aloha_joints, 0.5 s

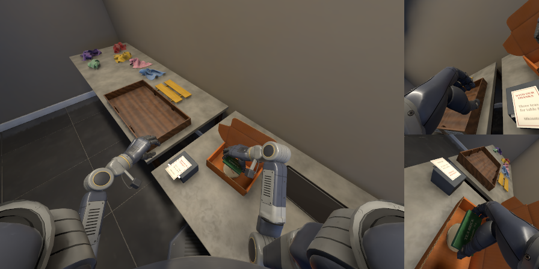R joints -36 5 46 112 27 -94 -51, 402 -151 930, 0 -1 -100, 67 74 -1, 96, tips 15 -11 123, 21 100 126, 4 100 125, -12 100 122, -27 93 108. L joints -45 -27 58 119 68 -44 -47, 437 213 1004, 51 -24 -83, -74 37 -56, 30, tips 15 -24 125, 21 -69 125, 4 -69 125, -13 -70 122, -28 -72 109. Torso joints 671. Base. Head 0 52. Camera 108 0 1526, 62 0 -78, 0 -100 0
[-0.778, -0.463, 1.019, 2.070, 1.188, -0.775, -0.825, 0.31, 0.015, -0.024, 0.125, 0.021, -0.069, 0.125, 0.004, -0.069, 0.125, -0.013, -0.070, 0.122, -0.028, -0.072, 0.109, -0.630, 0.079, 0.796, 1.962, 0.470, -1.635, -0.885, 1.00, 0.015, -0.011, 0.123, 0.021, 0.100, 0.126, 0.004, 0.100, 0.125, -0.012, 0.100, 0.122, -0.027, 0.093, 0.108, 0.671, 0.000, 0.000, 0.000, 0.000, 0.899]

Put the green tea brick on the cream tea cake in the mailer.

[-0.778, -0.464, 1.019, 2.070, 1.189, -0.775, -0.826, 0.32, 0.015, -0.024, 0.125, 0.021, -0.070, 0.125, 0.004, -0.069, 0.125, -0.013, -0.071, 0.122, -0.028, -0.072, 0.109, -0.619, -0.004, 0.782, 1.742, 0.534, -1.382, -1.002, 0.84, 0.015, 0.010, 0.127, 0.021, 0.090, 0.128, 0.003, 0.091, 0.126, -0.012, 0.095, 0.122, -0.028, 0.096, 0.106, 0.671, 0.000, 0.000, 0.000, 0.000, 0.899]
